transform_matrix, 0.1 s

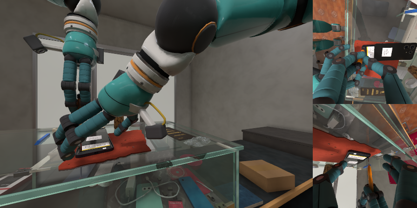R 429 -7 47, 56 46 -69, -63 77 0, 85, tips 0 -51 145, 12 51 147, -12 51 147. L 462 29 108, 0 1 -100, 100 4 0, 0, tips 0 3 144, 12 -7 146, -12 -4 145. Base. Head -22 0. Camera 191 -34 113, 92 -38 0, -38 -92 0
right matrix: -0.532 -0.634 0.561 0.429 -0.438 0.773 0.459 -0.007 -0.725 -0.002 -0.689 0.047; gripper: 0.085; thumb: 0.000 -0.051 0.145; index: 0.012 0.051 0.147; middle: -0.012 0.051 0.147
left matrix: -0.043 0.999 -0.005 0.462 0.999 0.043 0.006 0.029 0.006 -0.005 -1.000 0.108; gripper: 0.000; thumb: 0.000 0.003 0.144; index: 0.012 -0.007 0.146; middle: -0.012 -0.004 0.145
base: 0.000 0.000 0.000
head: -0.391 0.001

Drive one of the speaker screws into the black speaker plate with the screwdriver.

right matrix: -0.532 -0.634 0.561 0.429 -0.437 0.773 0.459 -0.008 -0.725 -0.001 -0.689 0.046; thumb: 0.000 -0.052 0.146
left matrix: 0.402 0.916 -0.003 0.462 0.916 -0.402 0.007 0.028 0.005 -0.006 -1.000 0.106; thumb: 0.000 0.000 0.142; index: 0.012 -0.003 0.144; middle: -0.012 -0.004 0.144
